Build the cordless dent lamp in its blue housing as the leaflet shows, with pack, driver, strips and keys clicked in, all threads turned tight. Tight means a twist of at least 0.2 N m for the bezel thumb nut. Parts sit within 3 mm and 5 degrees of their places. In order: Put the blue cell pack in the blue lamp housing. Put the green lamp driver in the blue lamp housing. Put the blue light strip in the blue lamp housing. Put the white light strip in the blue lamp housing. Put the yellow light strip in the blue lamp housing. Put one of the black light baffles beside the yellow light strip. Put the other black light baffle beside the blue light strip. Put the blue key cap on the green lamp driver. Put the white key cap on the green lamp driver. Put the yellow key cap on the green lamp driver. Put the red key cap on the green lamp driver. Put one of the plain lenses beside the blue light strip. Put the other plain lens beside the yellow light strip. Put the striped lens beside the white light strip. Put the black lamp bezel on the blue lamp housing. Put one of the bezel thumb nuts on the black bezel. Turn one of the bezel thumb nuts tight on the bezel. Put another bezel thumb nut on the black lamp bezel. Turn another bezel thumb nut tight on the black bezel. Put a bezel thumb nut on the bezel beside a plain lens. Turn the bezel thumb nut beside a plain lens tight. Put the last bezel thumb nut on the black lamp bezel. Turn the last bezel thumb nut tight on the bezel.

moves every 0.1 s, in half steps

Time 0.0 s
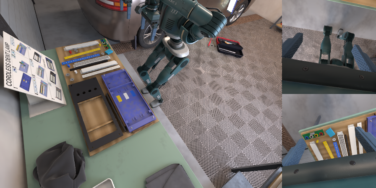C555 R483608483500600500544500410110e481565557 L519604426500600499455500589110e582563387

hold
B502502502
B507506507
B514512513
B521519519
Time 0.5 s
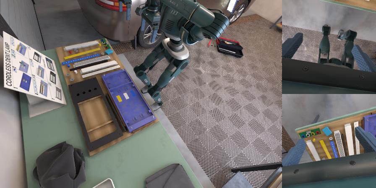C555 R482607478500600500546500411110e478565552 L520604422499600499454501589110e583563384

B527525525
B532529530
B536533534
B539535536
B540537537
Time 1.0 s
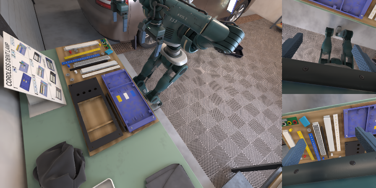C555 R478608440500600500557500418110e466565517 L522604389500600499443500582110e589563362

B540537538
B539536537
B536533535
B532530531
B528526526
